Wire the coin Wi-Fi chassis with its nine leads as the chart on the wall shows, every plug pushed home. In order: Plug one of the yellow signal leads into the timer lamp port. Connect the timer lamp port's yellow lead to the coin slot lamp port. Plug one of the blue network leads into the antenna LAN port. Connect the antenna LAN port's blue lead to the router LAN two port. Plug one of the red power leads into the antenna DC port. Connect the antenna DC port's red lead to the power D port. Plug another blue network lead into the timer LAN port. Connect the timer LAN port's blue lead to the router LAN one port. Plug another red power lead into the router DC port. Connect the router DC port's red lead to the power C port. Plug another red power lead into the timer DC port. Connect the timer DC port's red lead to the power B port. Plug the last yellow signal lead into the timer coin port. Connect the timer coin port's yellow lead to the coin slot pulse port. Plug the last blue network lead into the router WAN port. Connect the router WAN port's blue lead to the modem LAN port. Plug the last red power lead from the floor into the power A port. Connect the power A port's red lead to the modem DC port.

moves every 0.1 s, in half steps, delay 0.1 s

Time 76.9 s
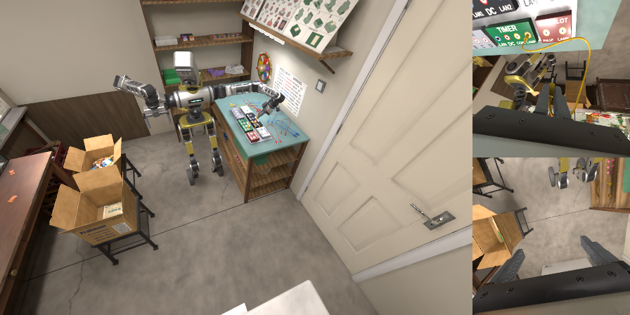C548 R388675472500600500592500539110e331632515 L546709549435576499501500400010e546678611

L497572493500538500500
L498586494499540498500
L499596496499534498500
L499600498500524500500
L500596500500516500500
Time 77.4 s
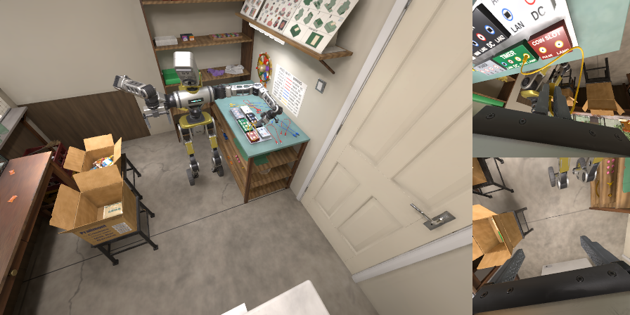C548 R388675472500600500592500539110e331632515 L545732547439576522467500406010e547681598

L502584499499508498500
L500568500e502512482
L500552500e503506484
L499530498
hold
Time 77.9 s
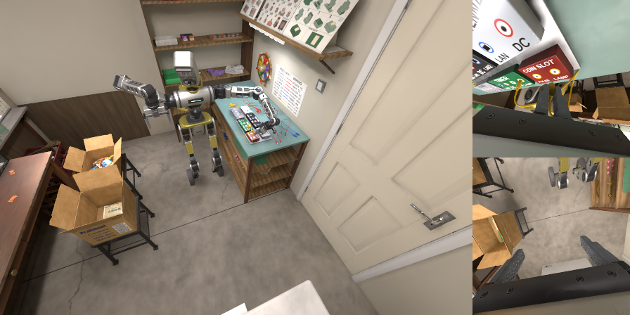C548 R388675472500600500592500539110e331632515 L545751547440576525462500408010e548684594

L502500499
hold
L500500500
hold
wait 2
L499502498501500502500
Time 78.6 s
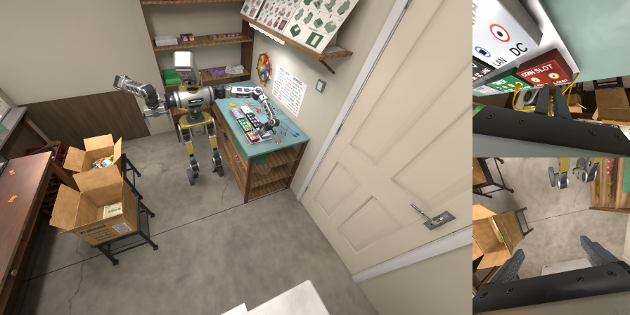C548 R388675472500600500592500539110e331632515 L545752547440576525462500408010e547684593

L497504499500500504500
L497506499
L500506500501500502500
L500510500
L500512500
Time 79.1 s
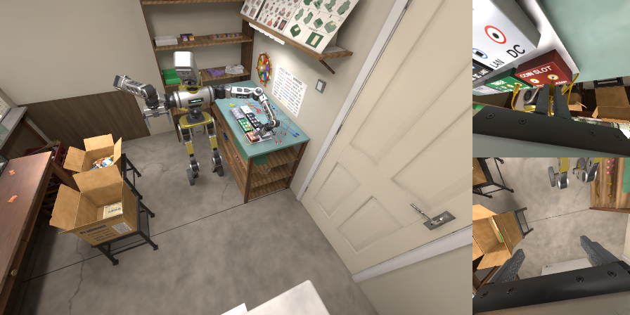C548 R388675472500600500592500539110e331632515 L545754547439575525462500408010e547685592

L500508500
hold
hold
L500510500
L500518500499500498500
L500522500
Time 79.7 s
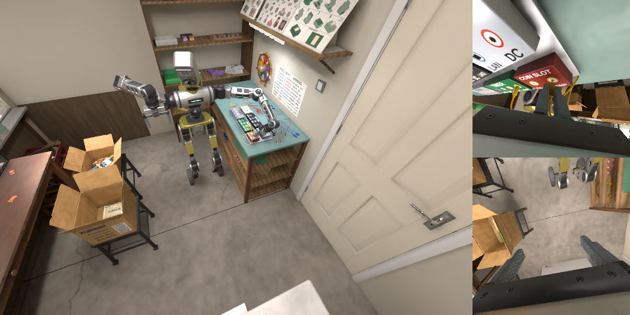C548 R388675472500600500592500539110e331632515 L545756547438575525462500408010e547685591

L502522499
L502522499
L500514500
L500508500
L502502499
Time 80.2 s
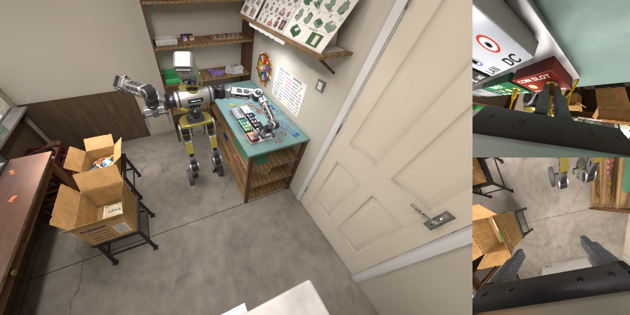C548 R388676472500600500592500539110e331632515 L545757547438575525462500408010e547686590

hold
hold
L500500500500500500500
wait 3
L500500500500500500516
hold
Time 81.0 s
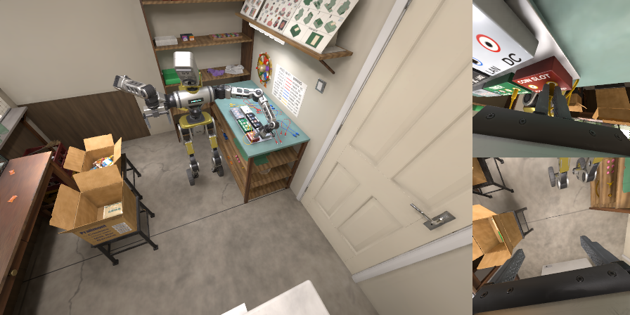C548 R388675472500600500592500539110e331632515 L545757547439575525462500408010e547686591

hold
hold
hold
L502484499495500487500
L504462499490500472500
L508442499483500459500
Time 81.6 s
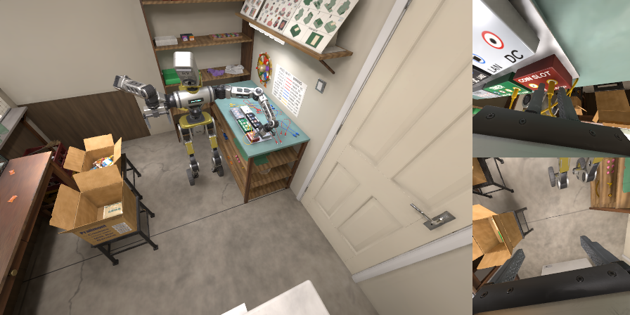C548 R388676472500600500592500539110e331632515 L545755547444580523462500408026e547685593

L512432498480500452506
L516432498479502448500
L525436499478504446500
L552452508479506448500
L584472518479510455500
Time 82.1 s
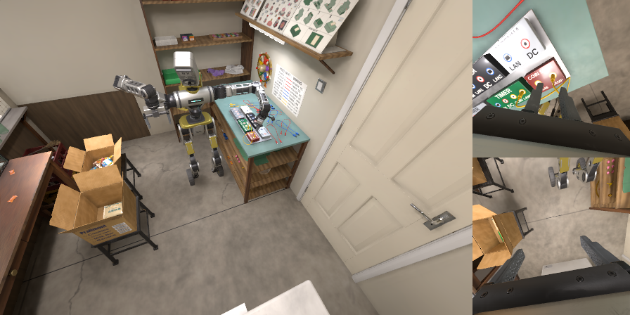C548 R388675472500600500592500539110e331632515 L551737547488599505460500408032e545681613

L606486522481510460500
L616494525483510466500
L619498528487508471500
L620498530488508473500
L619500528486508473500e487514518
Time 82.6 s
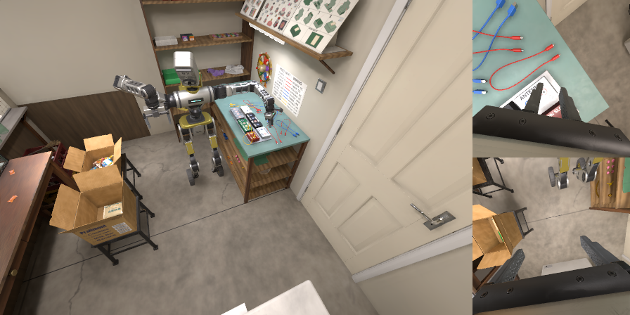C548 R388675472500600500592500539110e331632515 L581734553522597488452500412032e541685625

L619500528484508474500
L619500528485508476500
L619504528487508475500
L619508526484508474500
L614514526483508472500
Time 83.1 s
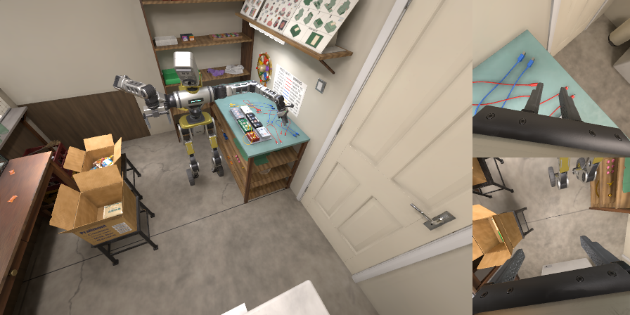C548 R388675472500600500592500539110e331632515 L617734562544585471445500417032e540686627

L598524521481508473500
L575536517483508477500
L561542514485506478500
L541542508489504481500
L523540504491502488500
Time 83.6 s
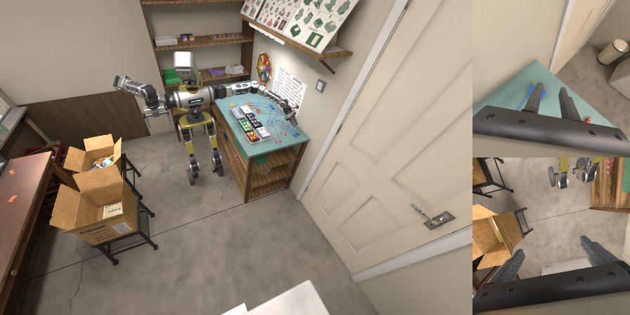C548 R388675472500600500592500539110e331632515 L636742566557570457440500420032e542685622

L511542502495502493500
L509542501495502493500
L507546502496500495500
L505554502
L503548501499500498500
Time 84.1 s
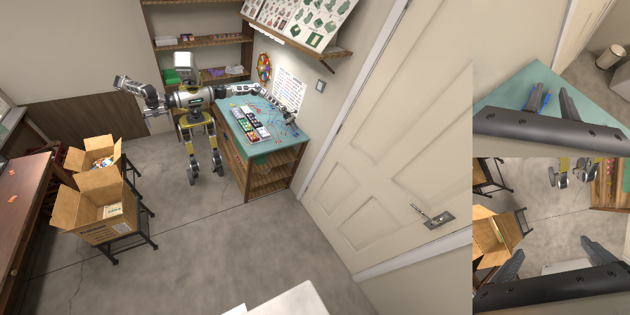C548 R388675472500600500592500539110e331632515 L639754566561564453439500421032e544686616

L500524500
hold
hold
L500502500
hold
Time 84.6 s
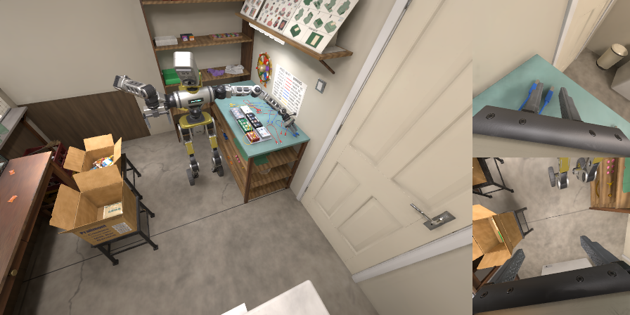C548 R388675472500600500592500539110e331632515 L639759567561563453439501421032e545689612

hold
hold
L500516500501500502500
L500532500
L500536500501502502500
L500532500
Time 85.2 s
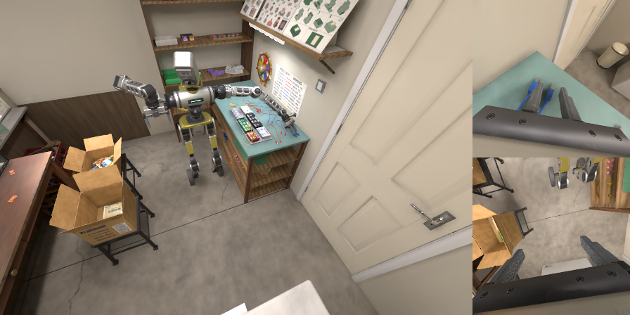C548 R388675472500600500592500539110e331632515 L639764566560564453438500421032e546693609

L500522500
L500514500
L500508500
hold
hold
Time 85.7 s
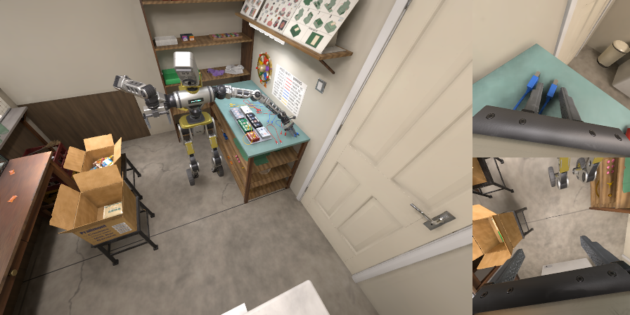C548 R388675472500600500592500539110e331632515 L639768566560565452438500422032e546696607

L500500500500500500468
hold
hold
hold
hold
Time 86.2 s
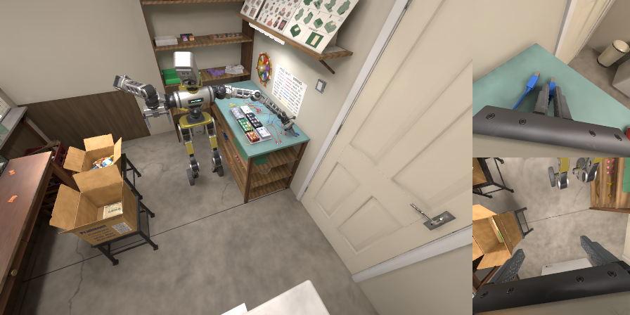C548 R388675472500600500592500539110e331632515 L639768566560565453438500422011e546696607

hold
L500466500499500498500
L498430501499500496500
L492406507493504492500
L486392507487510488500
L478382510486512484500
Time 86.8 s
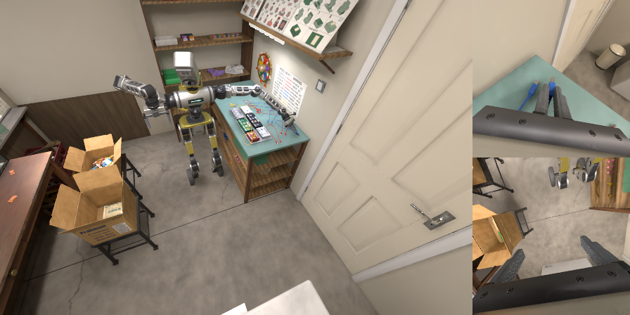C548 R388676472500600500592500539110e331632515 L638755567562561451437500422011e544688616

L471378513484512480500
L465376515482514481500
L461378516480514482500
L460380519480514482500
L458382520483514483500
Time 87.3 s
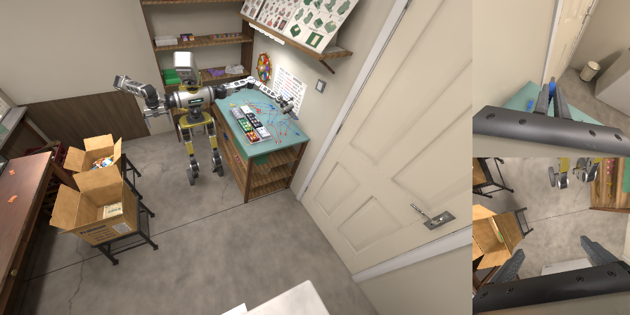C548 R388675472500600500592500539110e331632515 L629719572564539434428500430011e530682643

L458380520481514484500e456510548
L460380519481512484500e458516537
L463380520479512484500e470518528
L466380517479514484500e477516519
L471376513479514484500e490512508
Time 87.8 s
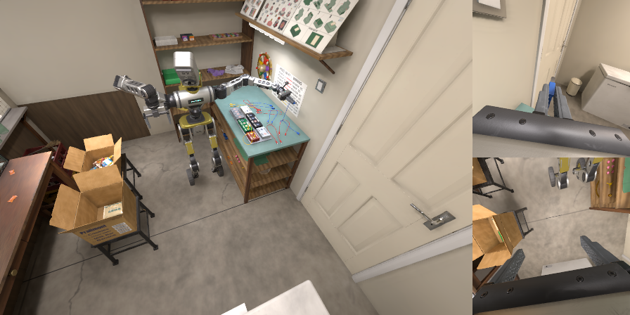C548 R388675472500600500592500539110e331632515 L618686577560517422421500439011e520685653

L476374511479514484500e498506501
L481374511477512485500
L485372506475512486500
L491372503475514486500
L494374502475514486500
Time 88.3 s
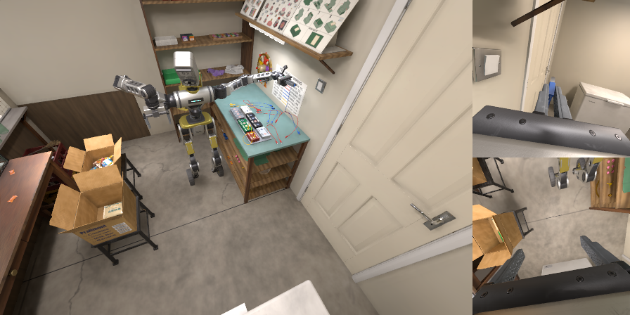C548 R388676472500600500592500539110e331632515 L612654580551494414414500449011e522685651

L497380499476512488500
L499390498479510489500
L500410500482508492500
L500434500487506494500
L500462500492502496500
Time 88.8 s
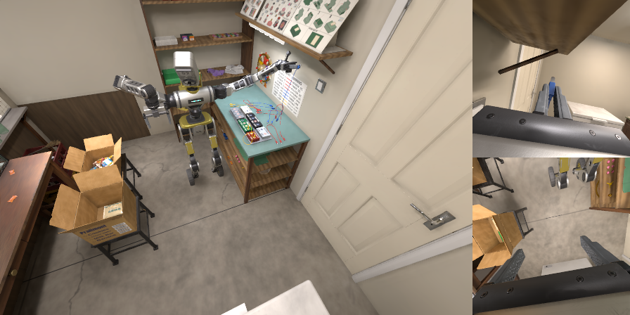C548 R388676472500600500592500539110e331632515 L611623580539471413409500459011e532681640

L500486500
hold
hold
L500500500
hold
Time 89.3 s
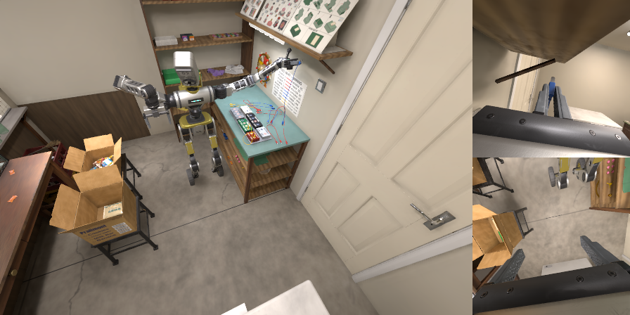C548 R388675472500600500592500539110e331632515 L611619580538468413408500460011e534680638

hold
hold
hold
hold
hold
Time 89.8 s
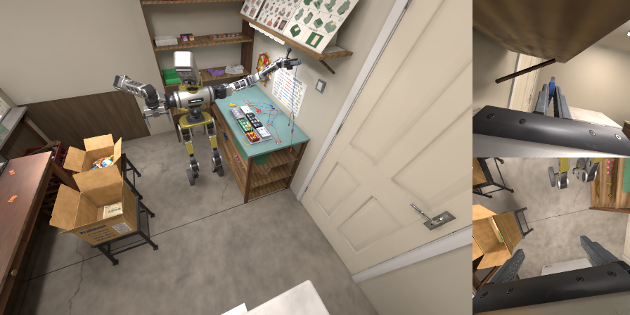C548 R388675472500600500592500539110e331632515 L611619580538468413408500460011e534680638

hold
hold
hold
hold
hold
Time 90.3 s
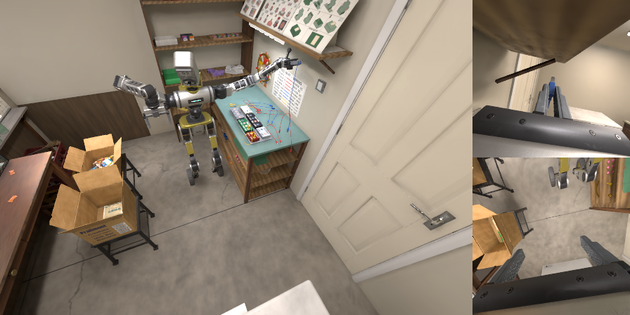C548 R388675472500600500592500539110e331632515 L611619580538468413408500460011e534680638

hold
hold
hold
hold
hold
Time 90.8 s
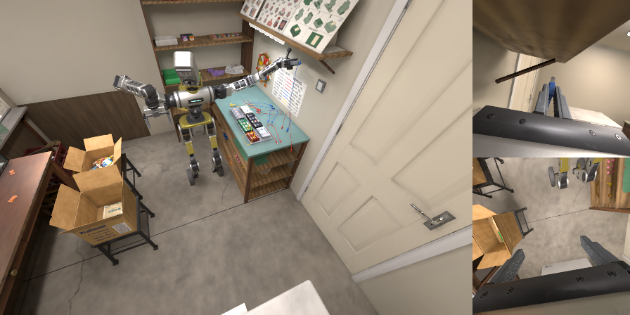C548 R388675472500600500592500539110e331632515 L611619580538468413408500460011e534680638

hold
hold
hold
hold
hold
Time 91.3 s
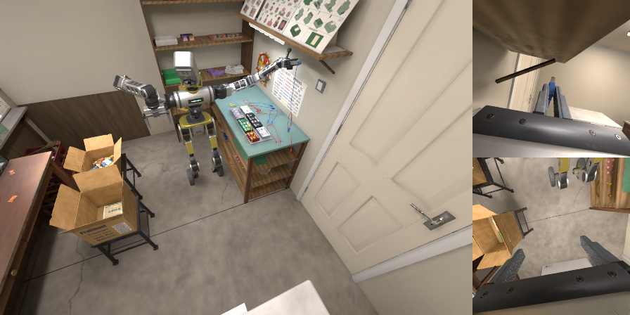C548 R388675472500600500592500539110e331632515 L611619580538468413408500460011e534680638

hold
hold
hold
hold
hold
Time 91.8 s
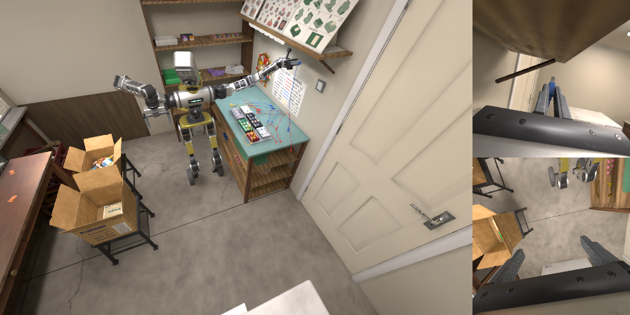C548 R388675472500600500592500539110e331632515 L611619580538468413408500460011e534680638

hold
hold
hold
hold
hold
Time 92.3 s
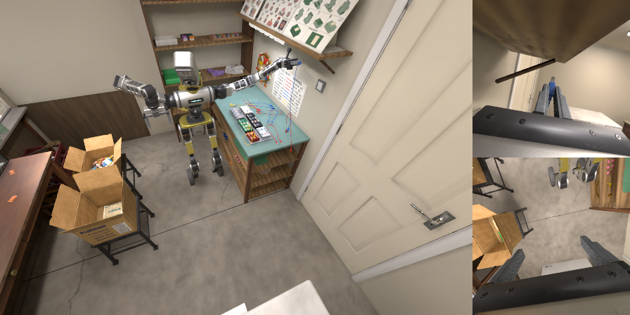C548 R388675472500600500592500539110e331632515 L611619580538468413408500460011e534680638

hold
hold
hold
hold
hold
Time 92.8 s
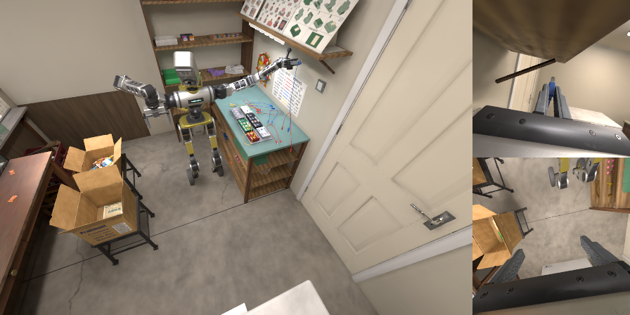C548 R388675472500600500592500539110e331632515 L611619580538468413408500460011e534680638

hold
hold
hold
hold
hold
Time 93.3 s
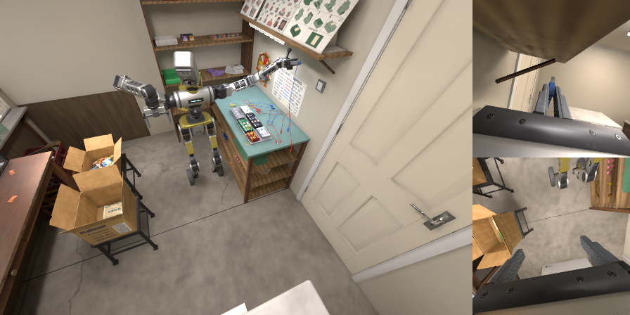C548 R388675472500600500592500539110e331632515 L611619580538468413408500460011e534680638

hold
hold
hold
hold
hold
